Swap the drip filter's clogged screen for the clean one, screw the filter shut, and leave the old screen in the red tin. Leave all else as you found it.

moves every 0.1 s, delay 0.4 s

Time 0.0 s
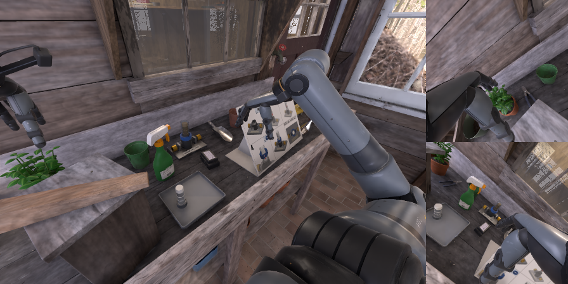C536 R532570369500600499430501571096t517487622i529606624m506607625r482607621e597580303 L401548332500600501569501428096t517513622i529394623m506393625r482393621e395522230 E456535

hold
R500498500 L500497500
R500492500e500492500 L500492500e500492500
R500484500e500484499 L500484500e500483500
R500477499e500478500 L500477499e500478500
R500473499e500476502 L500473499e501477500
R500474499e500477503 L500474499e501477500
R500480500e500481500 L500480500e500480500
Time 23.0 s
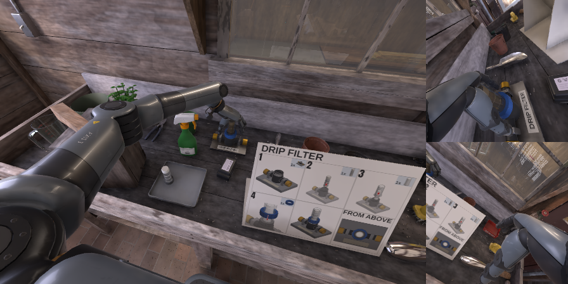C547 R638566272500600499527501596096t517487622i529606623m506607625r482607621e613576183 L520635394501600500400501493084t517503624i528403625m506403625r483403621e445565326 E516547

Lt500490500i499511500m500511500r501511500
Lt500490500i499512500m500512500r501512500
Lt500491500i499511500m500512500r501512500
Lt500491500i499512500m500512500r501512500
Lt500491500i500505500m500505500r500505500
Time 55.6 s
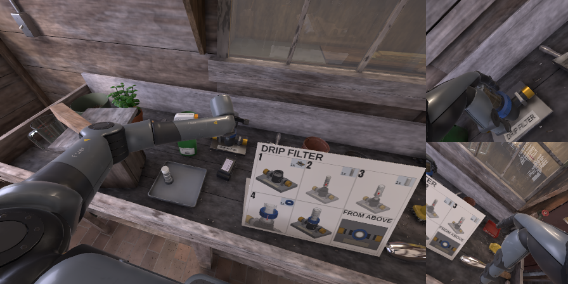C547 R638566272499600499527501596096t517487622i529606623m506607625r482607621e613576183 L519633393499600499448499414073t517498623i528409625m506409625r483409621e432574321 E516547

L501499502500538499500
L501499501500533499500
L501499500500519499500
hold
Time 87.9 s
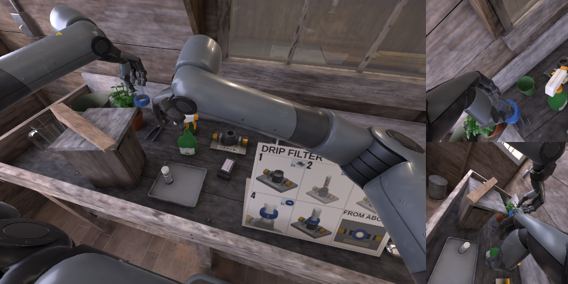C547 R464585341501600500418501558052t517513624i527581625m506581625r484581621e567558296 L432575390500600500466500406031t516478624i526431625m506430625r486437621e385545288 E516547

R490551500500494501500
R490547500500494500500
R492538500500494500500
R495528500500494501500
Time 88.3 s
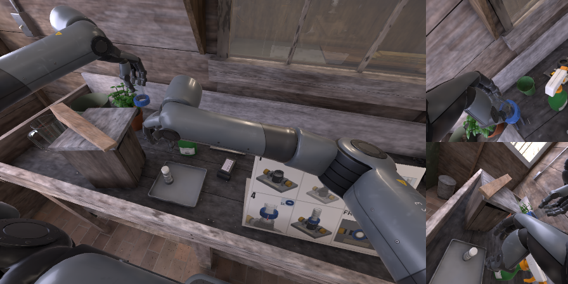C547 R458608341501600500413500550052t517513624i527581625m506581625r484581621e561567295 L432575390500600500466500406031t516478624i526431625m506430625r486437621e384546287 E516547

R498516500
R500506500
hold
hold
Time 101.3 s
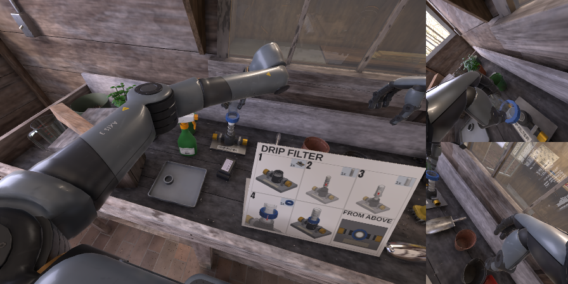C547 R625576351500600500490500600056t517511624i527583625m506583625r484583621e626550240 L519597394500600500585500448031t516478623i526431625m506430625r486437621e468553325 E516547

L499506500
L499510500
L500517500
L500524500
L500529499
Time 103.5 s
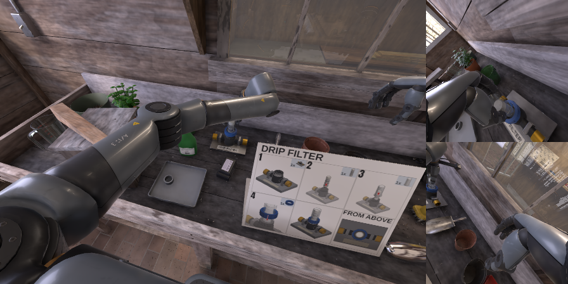C547 R625576351500600500490500600056t517511624i527583625m506583625r484583621e626550240 L519618394500600500585500448031t517478623i526431625m506430625r486437621e470564323 E516547

hold
hold
L500501499t500495499i500502499m500503499
Lt499500500i500501500m500501500
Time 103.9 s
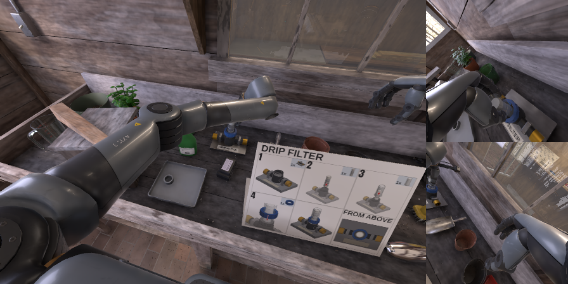C547 R625576351500600500490500600056t517511624i527583625m506583625r484583621e626550241 L519620394500600500585500448031t517478623i526431625m506430625r486437621e470564323 E516547

Lt500501500i500499500m500499500r500499500
Lt500501500i500498500m500498500r500498500
Lt500501500i500497500m500497500r500497500
Lt500502500i500497500m500497500r500496500
Lt500508500i501491500m500491500r499489500
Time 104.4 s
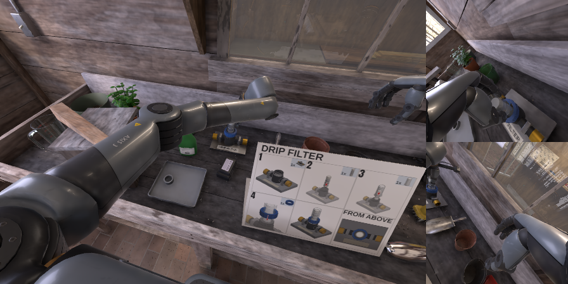C547 R625576351500600500490500600056t517511624i527583625m506583625r484583621e626550241 L519621394500600500585500448033t517480623i526431625m506430625r486437621e470564323 E516547

Lt500513500i501486500m500487500r498482501
Lt500516500i502483500m500484500r498478500
Lt500511500m500488500r499485500
Lr499491500
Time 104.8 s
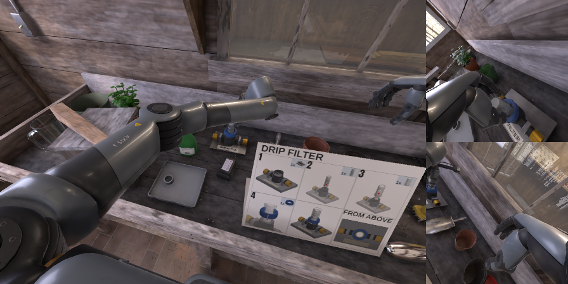C547 R625576351500600500490500600056t517511624i527583625m506583625r484583621e626550240 L519621394500600500585500448039t517482623i526427625m506426625r486433621e470564323 E516547

Li500498500
Lr500498500
hold
L500503500
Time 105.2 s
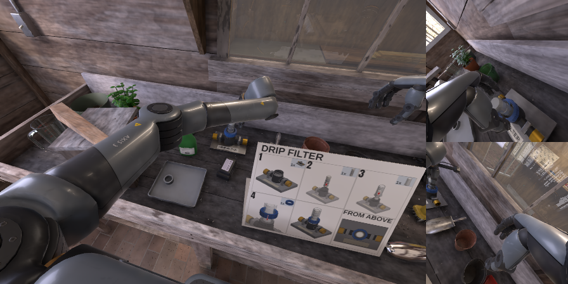C547 R625576351500600500490500600056t517511624i527583625m506583625r484583621e626550241 L519621394500600500585500448072t517497624i528410625m506409625r484411621e470564323 E516547

L500510500
L500517499
L501522498
L500521498
L500516498
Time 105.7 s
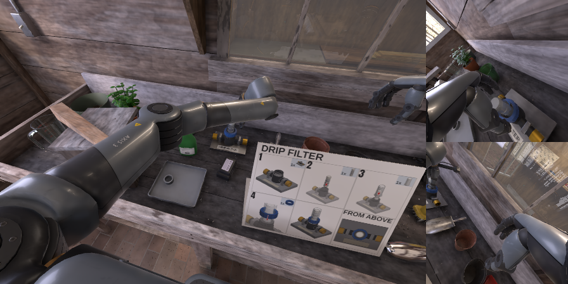C547 R625576351500600500490500600056t517511624i527583625m506583625r484583621e626550241 L519622394500600500585500448074t517499624i528408625m506408625r483408621e471565322 E516547

L500510499
hold
hold
hold
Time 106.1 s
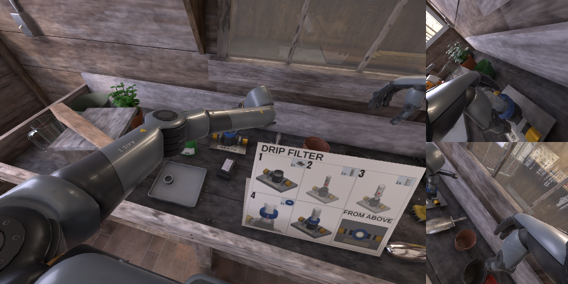C547 R625576351500600500490500600056t517511624i527583625m506583625r484583621e626550240 L519630393500600500585500448074t517499624i528408625m506408625r483408621e472569321 E516547

Lt500494500i499506500m500505500r500505500
Lt500489500i499511500m500511500r501510500
Lt500488500i499512500m500512500r501511500
Lt500489500i499511500m500512500r501511500
Lt500499500i500501500m500500499r501506500
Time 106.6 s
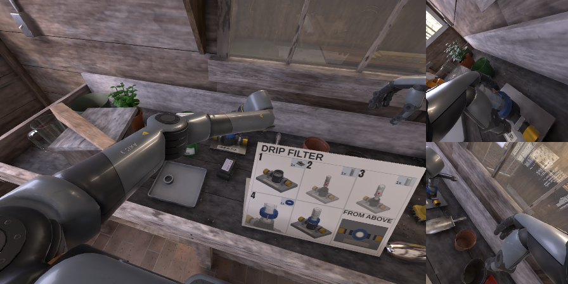C547 R625576351500600500490500600056t517511624i527583625m506583625r484583621e626550240 L519632393500600500585500448068t517496624i527412625m506411625r484411621e473569320 E516547

L500500500t501496500i500502500m500499500
Lt501490499i500505499m500500499
Lt501488498i500507499m500502499
L500501500500511500500t501486498i499510499m500506499r500501500
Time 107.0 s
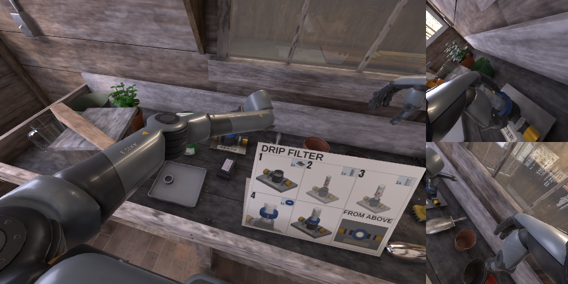C547 R625576351500600500490500600056t517511624i527583625m506583625r484583621e626550240 L519632393500600500585500448051t516487624i527420625m506420625r485422621e473569320 E516547

L499500500500531500500i499511499r500504500e457505510
L499499500501546500500
L499499500501552499500
L499499499500554499500
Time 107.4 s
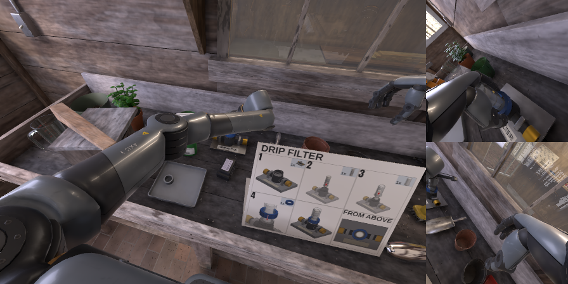C547 R624576351500600500490500600056t517511624i527583625m506583625r484583621e625550241 L519632393500600500582500443049t516484623i527419625m506419624r485423621e470569321 E516547

L500499499500555500500e451488501
L500499499500555500500
L499499498500554499500
L499498499500551498500e480483500
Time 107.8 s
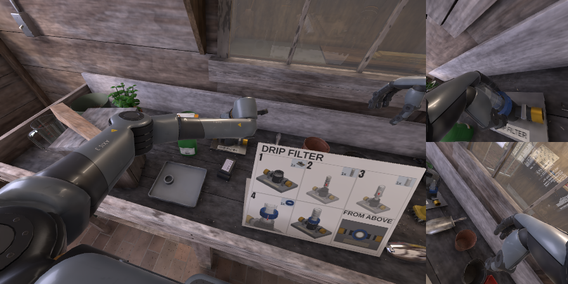C547 R625576351500600500490500600056t517511624i527583625m506583625r484583621e626550240 L519633393500600500522500402048t517485623i527420625m506420624r485426621e446570324 E516547

L500499499500543499500
L500499499500536499500
L499498500500533500500
L499498501500532500500
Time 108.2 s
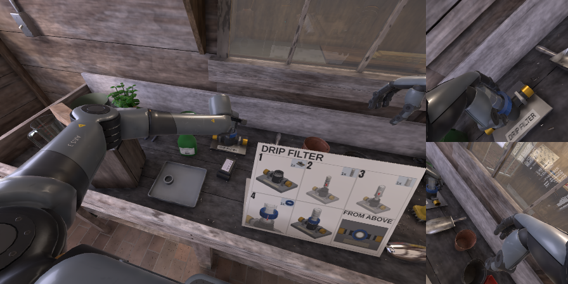C547 R625576351500600500490500600056t517511624i527583625m506583625r484583621e626550240 L519633393499600500445499417048t516484623i527420625m506420624r485426621e432563323 E516547

L499499501500532500500
L500498501500532500500e522517500
L500499500500524499500
L500499499500511499500
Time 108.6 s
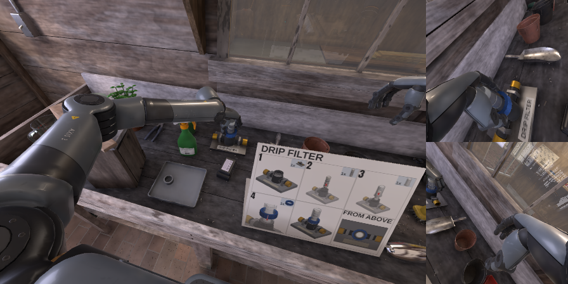C547 R624576351500600500490500600056t517511624i527583625m506583625r484583621e625550240 L518633393499600500410499456048t516484623i527420625m506420625r485426621e434560325 E516547

hold
hold
Lt501492499i499507499m500503499
L499499500500499500500t500498500i500502500m500501500
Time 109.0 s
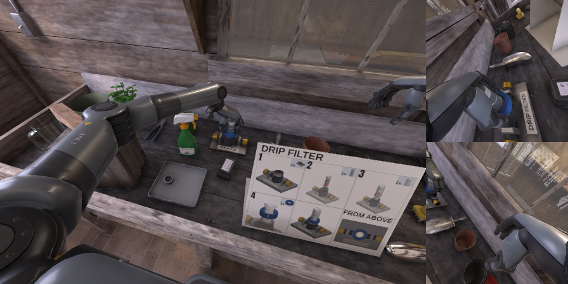C547 R625576351500600500490500600056t517511624i527583625m506583625r484583621e626550240 L519633393500600500401500488048t517485623i527420625m506420625r485426621e441565325 E516547

Lt500501500i500499500m500499500r500499500
L499499499500499500500t500501500i500499500m500498500r500498500
L499499499500498500500t500502500i500498500m500498500r500497500
L500499500500495500500t500502500i500498500m500498500r500497500
L500499500500483500500t500507500i501493500m500494500r499491500
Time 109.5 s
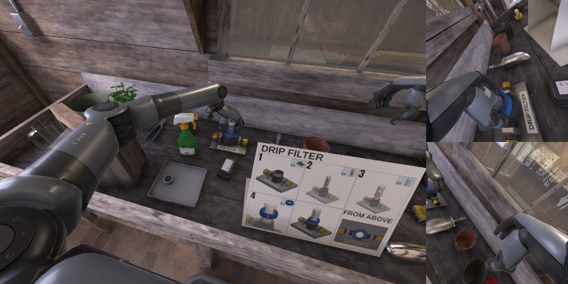C547 R625576351500600500490500600056t517511624i527583625m506583625r484583621e626550240 L519633393500600500401500487050t516486623i527419625m506420625r485426621e441565325 E516547

L499499500500472500500t501510500i501491500m500491500r499486500
L500500498500467500500i501494500m500493500r499487500e480496497
L501500497500465500500e484511494
L501501497500463499500t500502500
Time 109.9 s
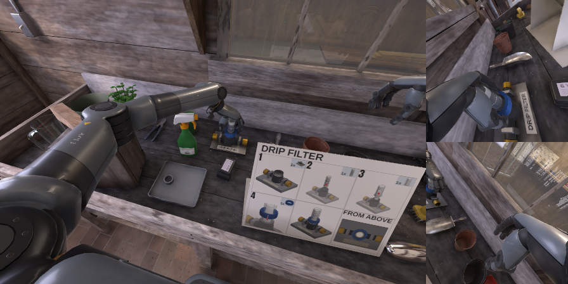C547 R625576351500600500490500600056t517511624i527583625m506583625r484583621e626550240 L519632394500600500403500474057t516489623i527415625m506416625r485421621e438564325 E516547

L501501499500460499500
L501501500500455500500
L502501500500449500500
L502500500500446500500
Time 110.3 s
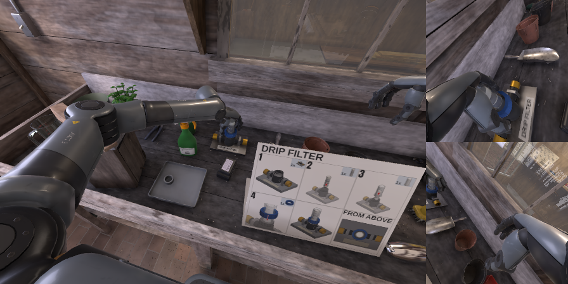C547 R625576351500600500490500600056t517511624i527583625m506583625r484583621e626550241 L519632393499600500429499430072t517497623i528409625m506409625r483409621e431566323 E516547

L501501500499446500500e542511502
L501501501499446501500
L500501500499446501500
L500501500499449501500
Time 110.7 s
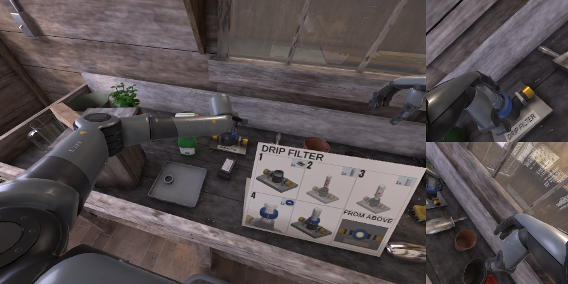C547 R625576351500600500490500600056t517511624i527583625m506583625r484583621e626550241 L519632393500600500484500401072t517498623i528409625m506409625r483409621e439573322 E516547

L500502499499452502500e565492489
L500501498499469502500
L500499498500488501500
hold
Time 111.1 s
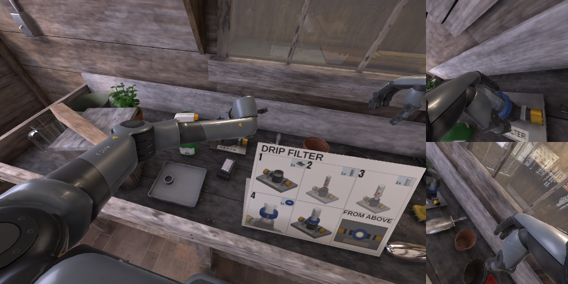C547 R625576351500600500490500600056t517511624i527583625m506583625r484583621e626550240 L519632394502600500560499420072t517498623i528409625m506409625r483409621e461576321 E516547

hold
hold
hold
Lt500494500i500504500m500505500r500504500
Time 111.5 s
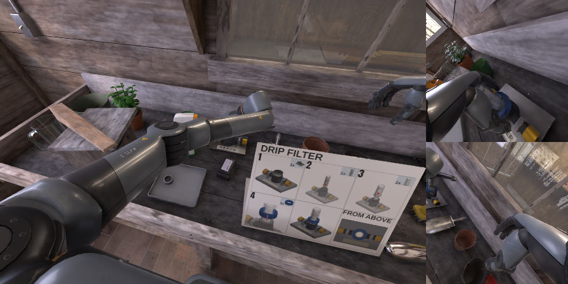C547 R624576351500600500490500600056t517511624i527583625m506583625r484583621e625550241 L519632393500600500585500447072t517498623i528409625m506409625r483409621e472573319 E516547

Lt500488500i499510500m500511500r501510500
Lt500487500i499511500m500512500r501511500
Lt500489500i499511500m500511500r501511500
Lt500498500i500501500m500501500r501506500
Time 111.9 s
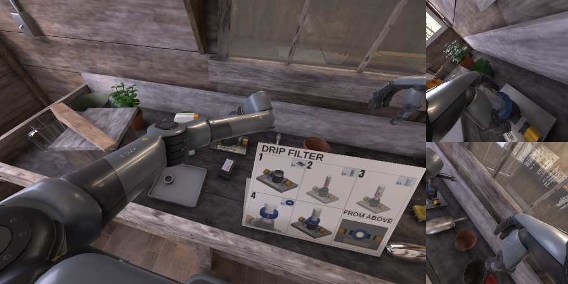C547 R624576351500600500490500600056t517511624i527583625m506583625r484583621e625550240 L519633393500600500585500447070t517497623i528410625m506410625r483409621e473574319 E516547

Lt500494499i500502499m500500499
Lt501488498i500505499m500501499
Lt501487498
L500500500500509500500t501486498i499509499m500506499r500502499
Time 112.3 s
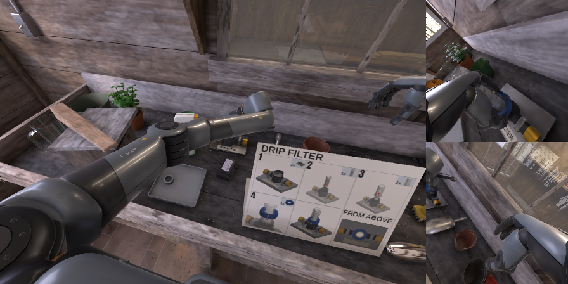C547 R625576351500600500490500600056t517511624i527583625m506583625r484583621e626550240 L519633393500600500585500447050t517487624i527420625m506421625r485422621e473573319 E516547

L499499500500529500500i499510499r500503499e460511507
L499499500500545500500t501487499
L499499500500551499500r500501500
L499499499500554499500e440495504
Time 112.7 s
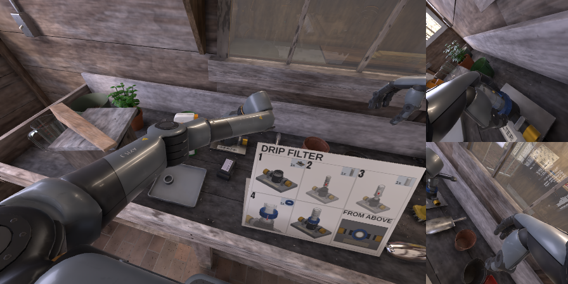C547 R624576351500600500490500600056t517511624i527583625m506583625r484583621e625550240 L519633393500600500584500446049t517484623i527419624m506419624r485423621e471574319 E516547

L499499499501555499500
L499499499501555499500
L499498499500555500500e466485499
L499498499500553499500
